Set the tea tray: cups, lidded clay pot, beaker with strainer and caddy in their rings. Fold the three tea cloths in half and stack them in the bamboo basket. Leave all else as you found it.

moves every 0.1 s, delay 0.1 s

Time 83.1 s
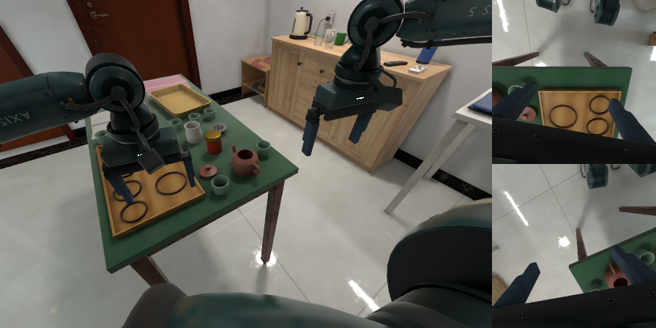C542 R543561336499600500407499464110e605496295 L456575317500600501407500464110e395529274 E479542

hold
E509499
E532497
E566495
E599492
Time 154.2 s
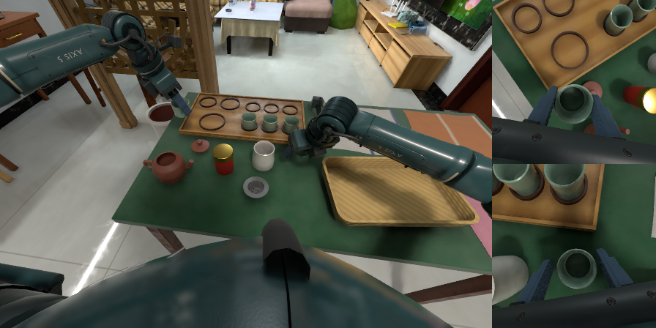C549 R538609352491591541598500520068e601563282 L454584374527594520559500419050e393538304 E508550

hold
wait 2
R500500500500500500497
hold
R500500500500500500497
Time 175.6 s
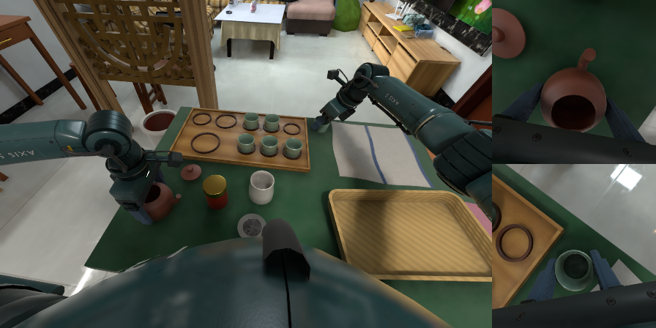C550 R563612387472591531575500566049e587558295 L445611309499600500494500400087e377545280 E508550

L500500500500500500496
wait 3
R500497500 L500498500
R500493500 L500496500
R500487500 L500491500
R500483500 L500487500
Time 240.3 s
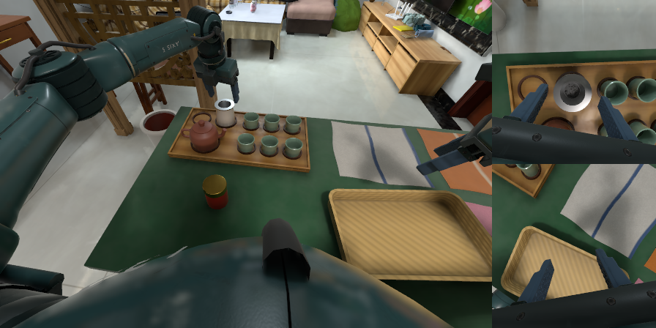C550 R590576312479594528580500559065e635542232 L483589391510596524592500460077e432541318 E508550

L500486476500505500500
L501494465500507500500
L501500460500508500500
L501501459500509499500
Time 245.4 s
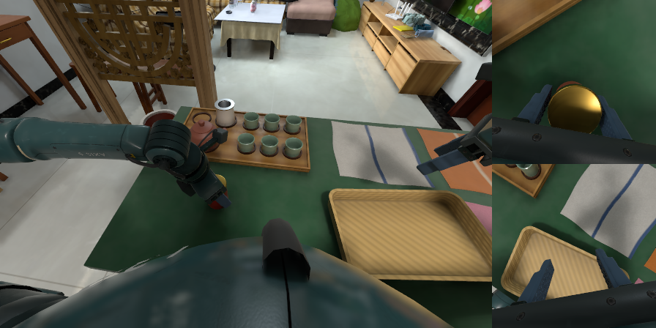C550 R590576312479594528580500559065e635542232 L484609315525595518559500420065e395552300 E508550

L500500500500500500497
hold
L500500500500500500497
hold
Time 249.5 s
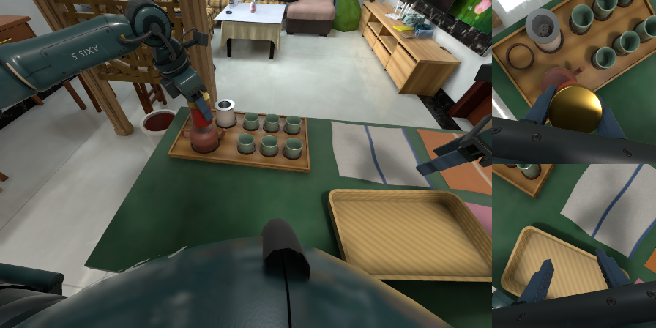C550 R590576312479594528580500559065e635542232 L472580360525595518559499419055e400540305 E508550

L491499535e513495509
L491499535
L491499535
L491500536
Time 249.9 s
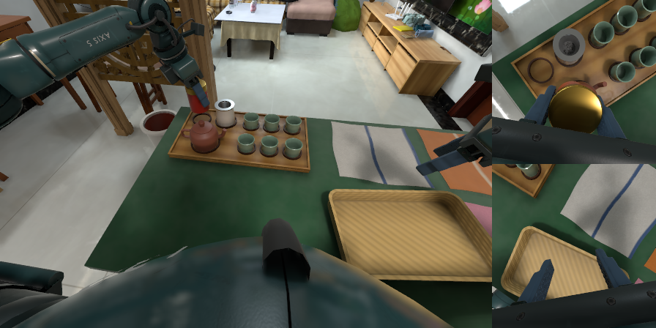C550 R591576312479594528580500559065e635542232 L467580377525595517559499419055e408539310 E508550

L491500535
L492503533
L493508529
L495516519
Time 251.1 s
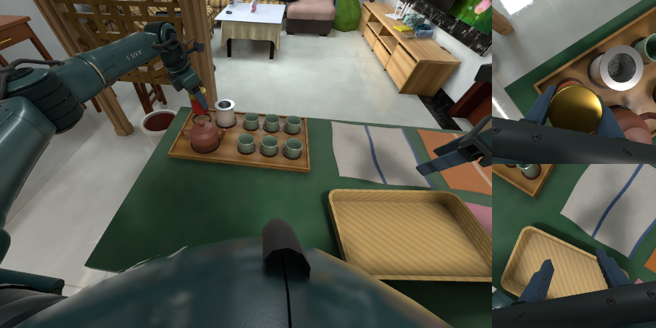C550 R591576312479594528580500559065e635542232 L462598395525595518559500419055e421546315 E508550

L500507500
L500502500
hold
hold
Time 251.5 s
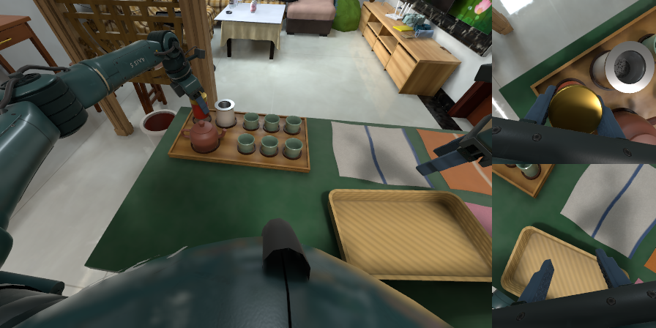C550 R591576312479594528580500559065e635542232 L463602395525595518559500419055e422548315 E508550

hold
L500501500
L499502500
L499503500
L499504500500499500500
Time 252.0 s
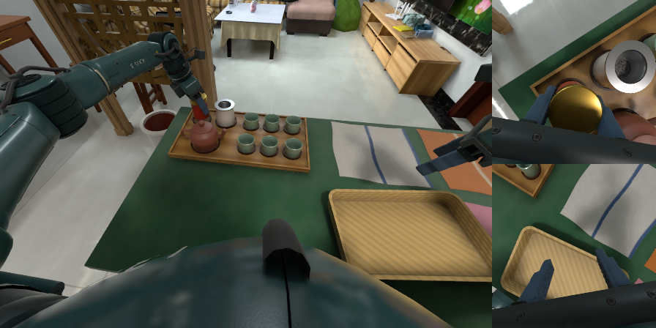C550 R591576312479594528580500559065e635542232 L462603395525595518559500419055e422548315 E508550

L499506500
L500507499
L500506499
L500505500
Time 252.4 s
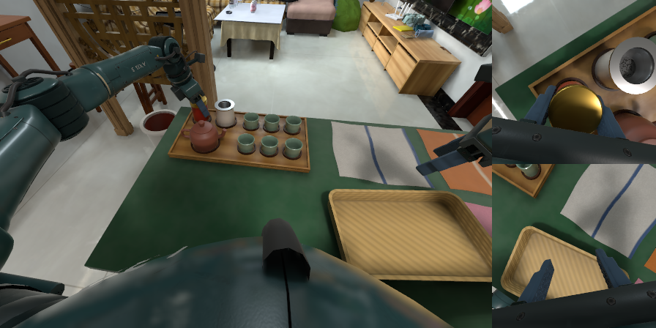C550 R591576312479594528580500559065e635542232 L462605395525595518560500420055e421549315 E508550

L500504500
L500504500
L500503500
hold
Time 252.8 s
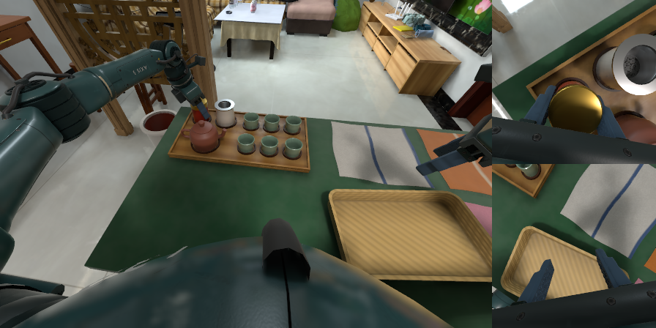C550 R591576312479594528580500559065e635542232 L462607395525595518560500420055e422550315 E508550

hold
L500502500501500500514
hold
L500501500500500500500
hold
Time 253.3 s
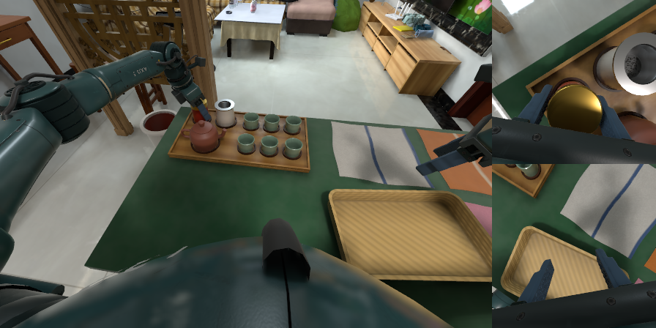C550 R591576312479594528580500559065e635542232 L462608395525595519560500420069e421550315 E508550

hold
hold
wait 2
L500497500
L500494500
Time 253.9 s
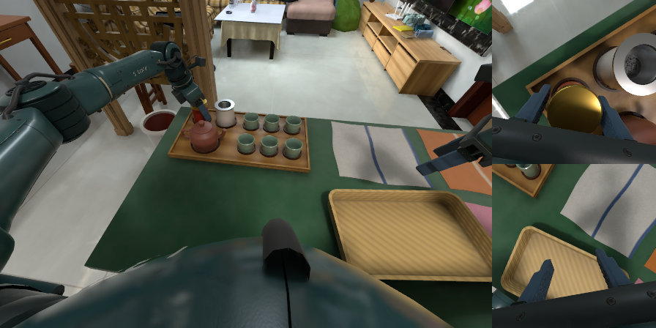C550 R591576312479594528580500559065e635542232 L462607395525595519560500420069e421550315 E508550

L500488500
L500483500
L500478500
L500477500
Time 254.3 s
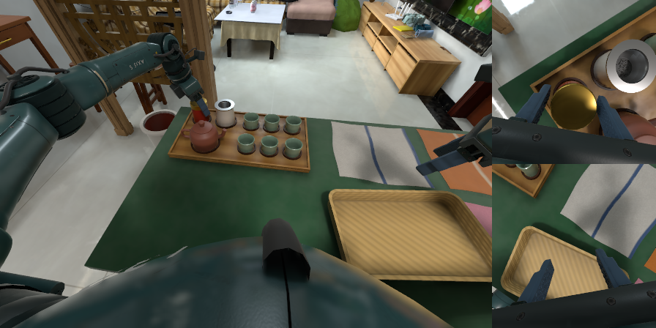C550 R591576312479594528580500559065e635542232 L462602395525595519560500420069e421548315 E508550

L500475500
L499475500
L499474499
L499475497499500501500
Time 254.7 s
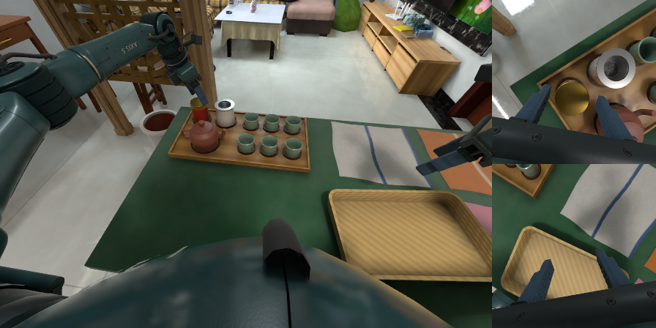C550 R591576312479594528580500559065e635542232 L462590395525595519560500420069e420542315 E508550

L498475489498500502500
L497477480497501504500
L494482471496500506500
L493487465495500507500
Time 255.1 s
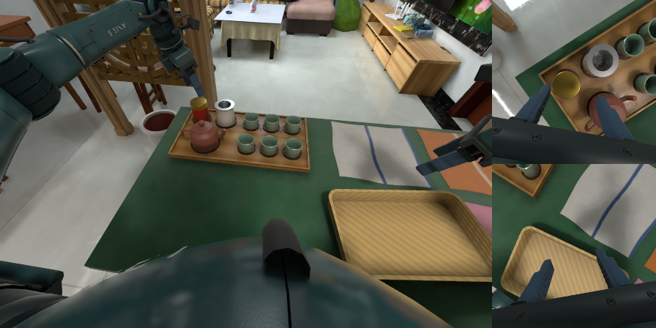C550 R591576312479594528580500559065e635542232 L461580387520597515560501420069e415538313 E508550

L492489462494500507500
L492489460494500507500
L493489460494500507500
L493490461494500507500
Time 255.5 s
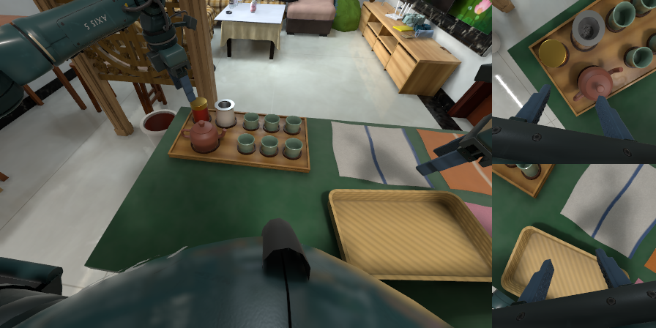C550 R591576312479594528580500559065e635542232 L457575371509599508560501420069e406535309 E508550

L493490464494500507500
L494492469494500506500
L496494478496500504500
L497497487497500503500
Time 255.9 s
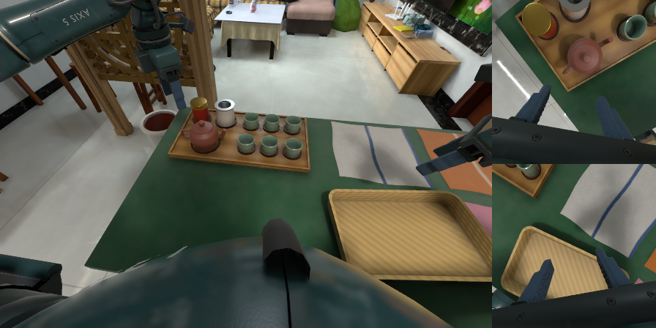C550 R591576312479594528580500559065e635542232 L455572359502600502560501420069e402533307 E508550

L499499494
hold
hold
L500500500
hold
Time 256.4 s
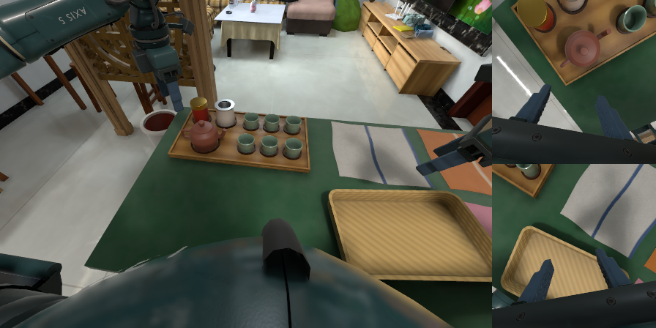C550 R591576312479594528580500559065e635542232 L455572356500600500560500420069e402532306 E508550

B500499500
B499496500
B499492500
B499489500
B498487500
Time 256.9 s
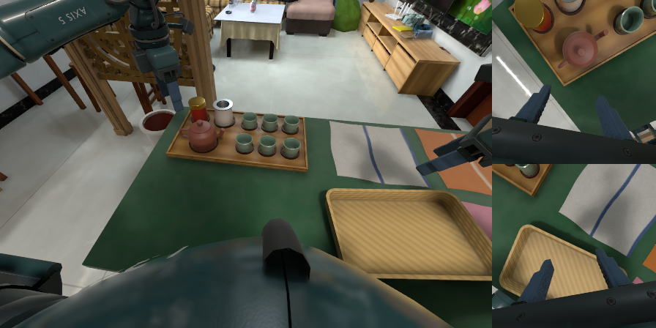C550 R591576312479594528580500559065e635542232 L455571356500600500560500420069e402532306 E508550

L500500500 B497484499
B497481499
B497478499
B497476500
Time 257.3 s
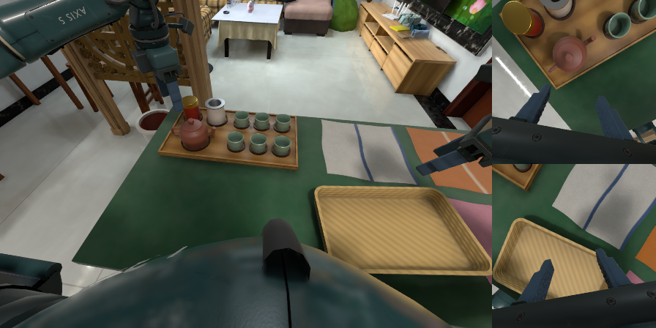C550 R594574315479594528581500559065e638539235 L459569360500600500559500420069e404530310 E508550

B496474500
B496471499
B496469499
B495467499
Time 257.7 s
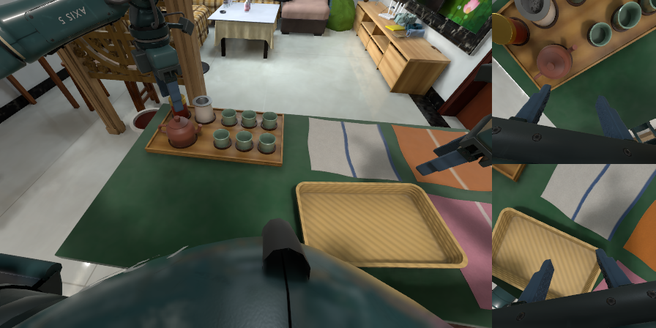C550 R590574314479594528581500559065e633539234 L455569358500600500560500420069e400530308 E508550

B495465499
B495463499
B495463499
B494462499
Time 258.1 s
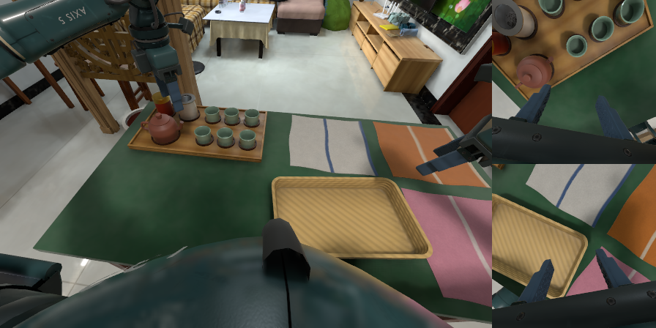C550 R595575314479594528581500559065e639540233 L459570358500600500560500420069e406531308 E508550

B494461499
B494460499
B494459499
B494459499
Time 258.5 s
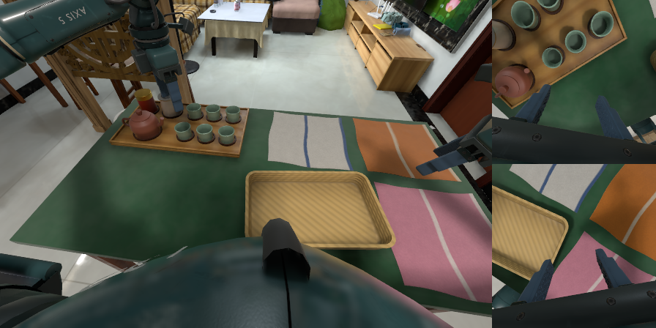C551 R593572312479594528581500559065e636537232 L458567357500600500559500420069e402528307 E508550

B494459499
B494459499
B495460499
B495461499
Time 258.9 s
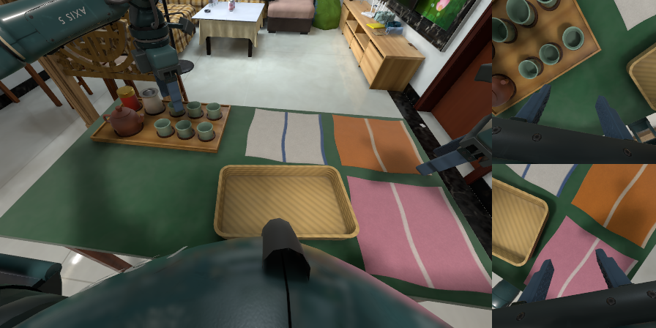C550 R589573311479594528581500559065e632538231 L454568356500600500560500420069e398529306 E508550

B495462499
B494463499
B494464499
B495466499
